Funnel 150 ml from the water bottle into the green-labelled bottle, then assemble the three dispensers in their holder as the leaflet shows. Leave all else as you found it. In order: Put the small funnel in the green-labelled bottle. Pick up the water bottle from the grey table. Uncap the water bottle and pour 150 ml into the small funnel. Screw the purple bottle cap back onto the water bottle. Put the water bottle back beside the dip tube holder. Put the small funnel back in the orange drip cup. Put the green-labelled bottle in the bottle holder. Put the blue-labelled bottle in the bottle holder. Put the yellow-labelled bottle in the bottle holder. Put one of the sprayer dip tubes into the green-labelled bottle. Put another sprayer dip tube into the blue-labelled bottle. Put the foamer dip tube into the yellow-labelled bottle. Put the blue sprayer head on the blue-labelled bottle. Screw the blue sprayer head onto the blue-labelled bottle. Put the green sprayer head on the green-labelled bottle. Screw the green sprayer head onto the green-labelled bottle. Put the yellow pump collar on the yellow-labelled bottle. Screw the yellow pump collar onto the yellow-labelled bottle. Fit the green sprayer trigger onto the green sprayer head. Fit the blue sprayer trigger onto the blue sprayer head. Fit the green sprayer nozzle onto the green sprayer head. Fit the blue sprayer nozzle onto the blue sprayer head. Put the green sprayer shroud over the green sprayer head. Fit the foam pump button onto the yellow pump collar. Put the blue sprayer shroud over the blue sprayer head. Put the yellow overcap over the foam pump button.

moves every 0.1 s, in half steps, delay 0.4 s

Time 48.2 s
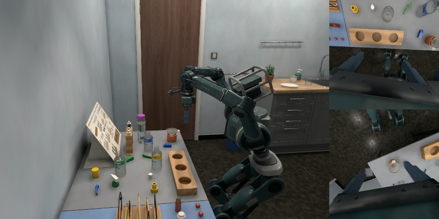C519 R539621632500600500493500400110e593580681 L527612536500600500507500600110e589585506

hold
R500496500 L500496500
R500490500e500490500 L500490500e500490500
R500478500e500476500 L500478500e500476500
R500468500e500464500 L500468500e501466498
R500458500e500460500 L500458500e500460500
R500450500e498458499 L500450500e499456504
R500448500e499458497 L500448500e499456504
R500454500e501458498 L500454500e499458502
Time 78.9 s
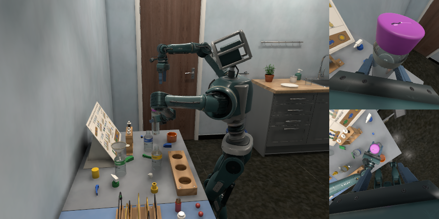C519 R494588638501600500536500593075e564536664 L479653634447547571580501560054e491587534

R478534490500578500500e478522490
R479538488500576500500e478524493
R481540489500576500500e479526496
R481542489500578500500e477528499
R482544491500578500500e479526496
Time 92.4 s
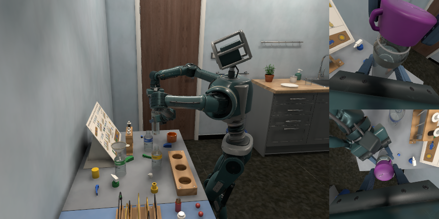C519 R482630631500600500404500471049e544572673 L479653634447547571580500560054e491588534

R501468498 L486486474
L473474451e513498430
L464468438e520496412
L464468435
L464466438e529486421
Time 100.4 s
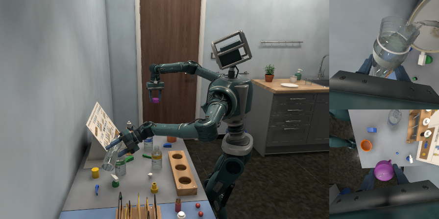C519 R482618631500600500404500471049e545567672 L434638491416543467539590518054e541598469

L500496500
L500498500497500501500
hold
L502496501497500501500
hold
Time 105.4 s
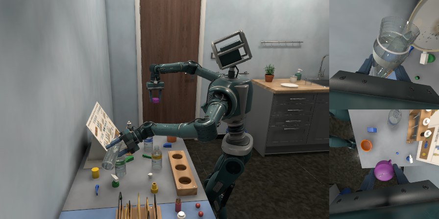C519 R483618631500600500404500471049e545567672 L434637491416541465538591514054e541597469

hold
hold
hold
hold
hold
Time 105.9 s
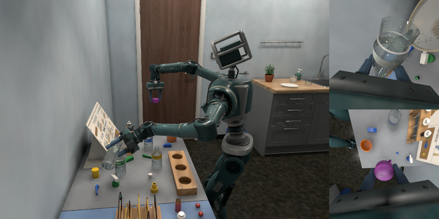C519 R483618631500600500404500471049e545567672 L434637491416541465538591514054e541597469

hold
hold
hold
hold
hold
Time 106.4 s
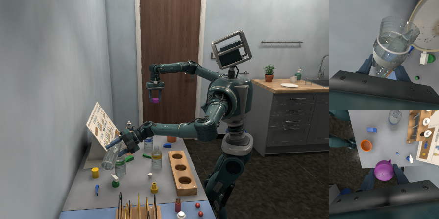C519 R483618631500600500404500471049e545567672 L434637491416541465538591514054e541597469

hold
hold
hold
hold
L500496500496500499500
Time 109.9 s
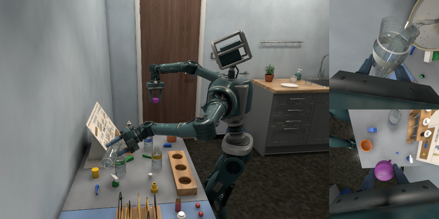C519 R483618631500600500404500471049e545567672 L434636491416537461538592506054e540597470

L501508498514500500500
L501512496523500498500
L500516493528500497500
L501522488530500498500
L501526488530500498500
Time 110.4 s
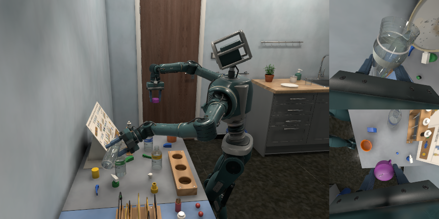C519 R483618631500600500404500471049e545567672 L434637491416540464538591513054e541597469

L501524488530500498500
L501518491532500499500
L501514491530500498500
L501512496526500498500
L499506497516500498500
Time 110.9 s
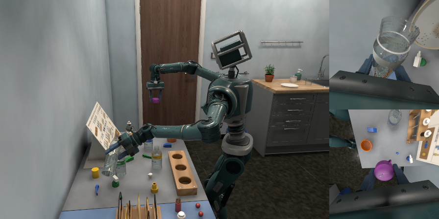C519 R483618631500600500404500471049e545567672 L434642489417549476540585535054e545598468

hold
hold
hold
hold
hold
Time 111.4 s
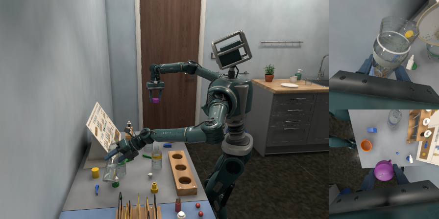C519 R483618631500600500404500471049e545567672 L434646487417555489541573555054e548599467

hold
hold
hold
hold
hold
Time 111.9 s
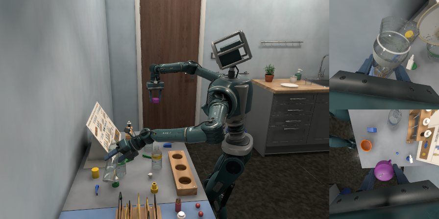C519 R483618631500600500404500471049e545567672 L434646487417555489541573555054e548599467

hold
hold
L517464518506502499500
L531428537509504497500e530512494
L538406552512506496500e530512494
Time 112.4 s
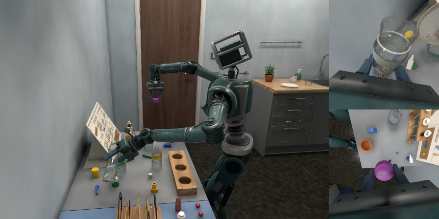C519 R483618631500600500404500471049e545567672 L434646487417555489541573555054e548599467

L535400559514508497500e516508498
L534404568515508496500e506504499
L532406574518510495500e492500502
L530412582518510495500e479492503
L527416590518510495500e468488505
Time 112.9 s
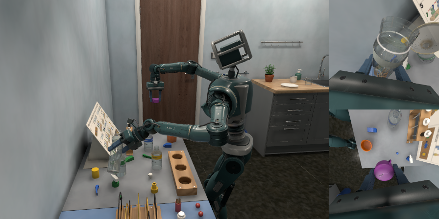C519 R483618631500600500404500471049e545567672 L439634494418557494544568558054e553601466

L526424599519510493500e455482511
L522428604521512494500e451478513
L518440610521512494500
L515450615521512494500
L514462620522510493500
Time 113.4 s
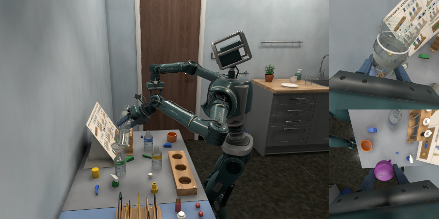C519 R483618631500600500404500471049e545567672 L448611514421561510552556564054e549600467

L513472621523510494500
L509488624522512496500
L509502624521512494500
L509516621522512493500
L508528618522512493500e450480539
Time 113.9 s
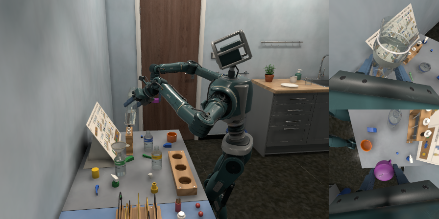C519 R483618631500600500404500471049e545567672 L453596543427562530562540568054e534592472

L507544613521512494500e453482541
L509556606521510494500
L511570596519510493500
L512582587518510495500
L513592574518510495500
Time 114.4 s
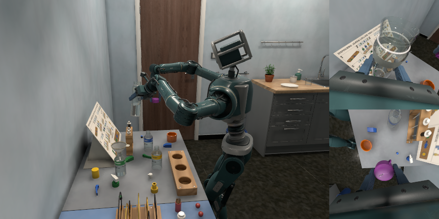C519 R483618631500600500404500471049e545567672 L455598576435558549571522567054e519584482

L517598564518510495500
L521604555514508497500
L524608547509506497500
L529610539e482562531
L534606535e486568536
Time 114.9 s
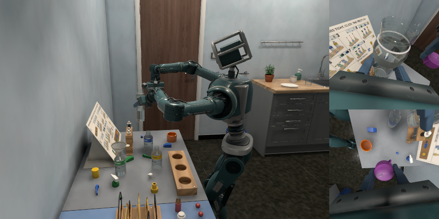C519 R483618631500600500404500471049e545567672 L458617602443551564577507563054e508587493

L545586544500500500500e486566543
L550560555e484556549
L547530560e481536554
L542510559e482528556
L538500554e485522555
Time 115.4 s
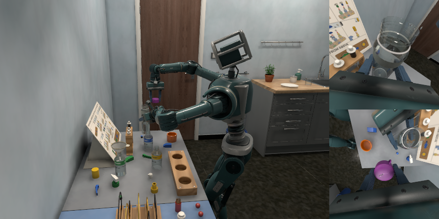C519 R483618631500600500404500471049e545567672 L464645615447547570580500560054e502603503

L534500549e487516552
L521498530e491504532
hold
L500498500
hold
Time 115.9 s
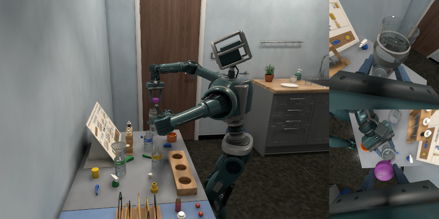C519 R483618631500600500404500471049e545567672 L476653630447548570580500560054e498614517

R500500500500502500500
R500500500500512500500
R500500500500524500500
R500500500500530500500
R501502498500532500500
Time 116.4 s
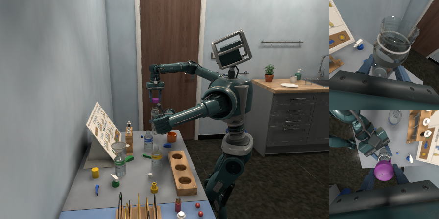C519 R483618631500600500404500471049e545567672 L479653634447547570580500560054e496615522

R501502498500532500500
R501502498500530500500
R499500497500530500500
R498502499500530500500
R500502500500530500500
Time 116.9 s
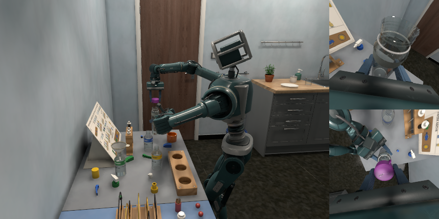C519 R483619631500600500400500492049e545566672 L479653634447547570580500560054e496615522

R500504500500528500500
R500508500500518500500
R501516498
R500526500
R500530500500500500500
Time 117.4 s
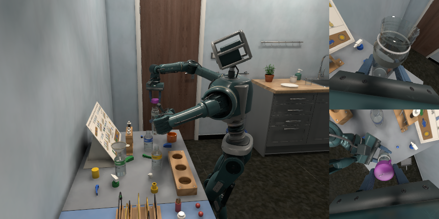C519 R482619631500600500402500520049e545566671 L479653634447547570580500560054e496615522

R502530501
R502526501
R500522500
R500520500
R500518500
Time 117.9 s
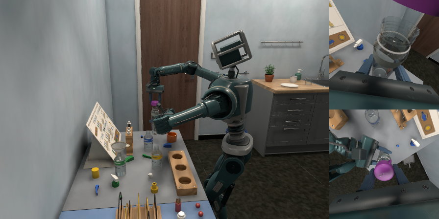C519 R482624631500600500404500528049e545568672 L479653634447548570580500560054e496615522

R500518500
R501518498
R503520499
hold
hold
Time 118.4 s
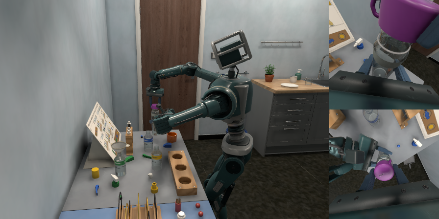C519 R482629631499600501404499528049e544570673 L479654633447548570580500560054e496615522

L501502498501500498500
hold
hold
R500502500500514500500e501492496
R500500500500530500500
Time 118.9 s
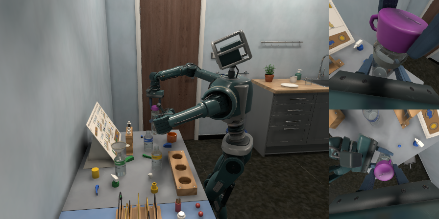C519 R483632631501600500404500528049e544571673 L479653634447547571580501560054e496615522

R500500500499548502500
R500500500499566502500
R499502502500586500500
R497502501498600499500
R497500501500606500500 L501498498
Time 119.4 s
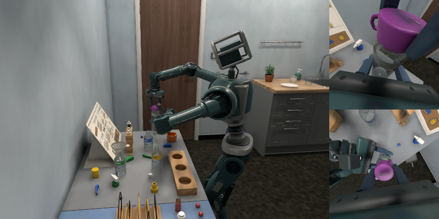C519 R483632631501600501407500538049e544570672 L479653634447547571580500560054e496615522

R500500500500606500500
R500502500500606500500e504482491
R500502500498606499500
R500500500498606499500
R502500501498608499500
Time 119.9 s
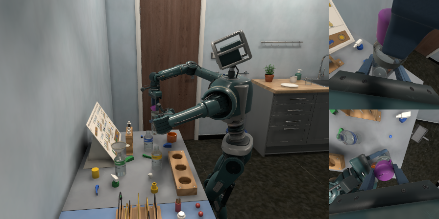C519 R482632631500600500462500593049e545568671 L479653634447548571580500560054e496614522

R502502501498608499500
R500502500498606499500e504482483
R500502500497606498500
R500500500497606498500
R500500500498606499500
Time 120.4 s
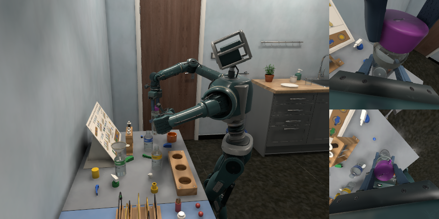C519 R482632631499600500556500583049e546563669 L479653634448548570580500560054e496614522

R501502498498606499500
R501502498497608501500
R501502498497600501500
R500502500496562499500
R500500500497524501514
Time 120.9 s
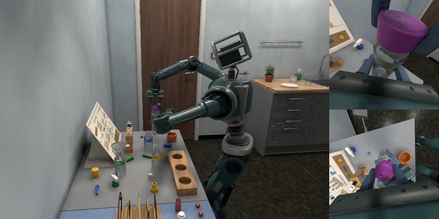C519 R482632631500600501600500500049e547558664 L479653634448548570580500560054e496614522

hold
hold
hold
R500498500
R501486498
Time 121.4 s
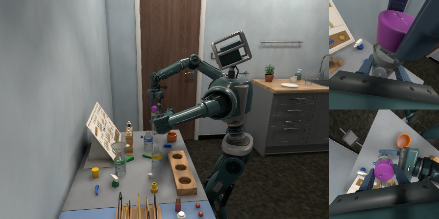C519 R483632631500600501578501437055e548555661 L479653634447547571580500560054e496614522

R499474497500496500500
R498472499500484500500
R500480500500466500500
R500490500500436500500
R502496501500410500500
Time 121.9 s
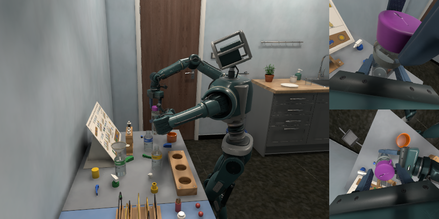C519 R483631631500600500578500437063e548555661 L479653634447547571580500560054e497615521

R500500500500396500500e496514517
R500500500500394500500
R500500500500394500500
R500500500500394500500
R500500500500394500500
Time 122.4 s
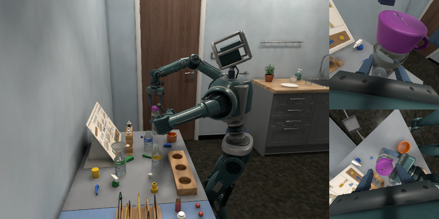C519 R483627631500600500597500477063e548556664 L479653634447547571580500560054e497615521

R500500500499394502500
R500500500501394503500
R500500500502394501500e498510506
R502500501500396500500
R501500498500396500500
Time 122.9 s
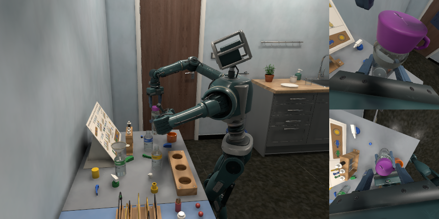C519 R482627631501600500573500568063e546561667 L479653634447547571580500560054e497615521

R500500500500394500500
R500500500500394500500
R500498500499394502500
R500500500501394503500
R500500500502394501500
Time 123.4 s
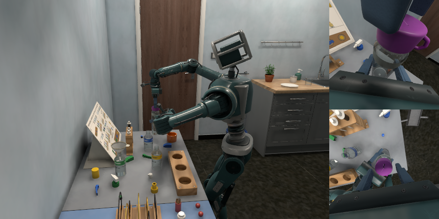C519 R483627631500600500485500599063e546564670 L479653634447547571580500560054e497615521

R500500500500394500500e499506502
R500500500500394500500
R500500500500394500500
R500500500500394500500
R500500500500394500500
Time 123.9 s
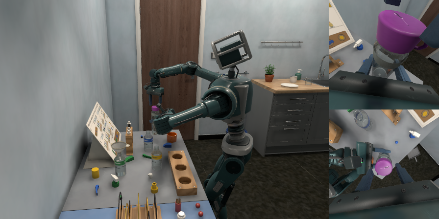C519 R483627631500600500409500542063e545569672 L479653634447547571580500560054e497615521

R502500501502394501500
R500502500501400503500
R500512500500422500500
R500522500500450500500
R501526498500476500500
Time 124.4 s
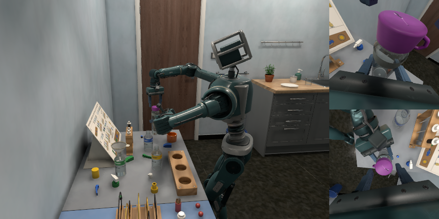C519 R482627631500600500414500448063e544572673 L479653634447547571580500560054e497615521

R500524500500492500460
R500514500500500500460
R500504500500500500460
R502500501500500500460
R502500501500500500490
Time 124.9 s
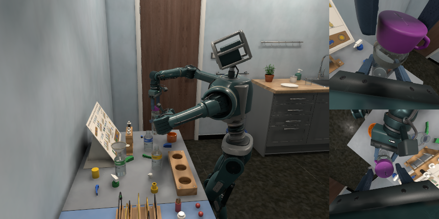C519 R483631631500600500459500409063e543576674 L479653634447547571580500560054e497615521

R500500500500500500490
R500500500500500500490
hold
hold
hold
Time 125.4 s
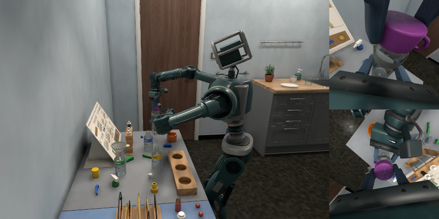C519 R483632631500600500460500408049e543576675 L479653634447547571580500560054e497615522

hold
R500500500501546498500
R500502500501590498500e502486494
R500500500500608500500
R502500501500608500500
